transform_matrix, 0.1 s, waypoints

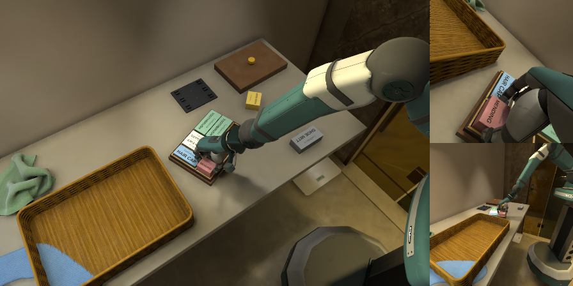R 674 83 876, 2 17 -99, 99 -12 0, 30, tips 14 15 124, 15 77 125, 6 44 66. Base. Camera 433 478 1704, 26 -48 -84, -88 -48 0
matrix: 0.121 0.993 0.016 0.674 0.979 -0.122 0.165 0.083 0.166 -0.004 -0.986 0.876; gripper: 0.030; thumb: 0.014 0.015 0.124; index: 0.015 0.077 0.125; middle: 0.006 0.044 0.066
base: 0.000 0.000 0.000

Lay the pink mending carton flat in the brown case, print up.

matrix: 0.121 0.992 0.029 0.675 0.978 -0.124 0.167 0.083 0.170 0.008 -0.985 0.876; gripper: 0.016; thumb: 0.014 0.021 0.124; index: 0.015 0.073 0.125; middle: 0.006 0.044 0.067
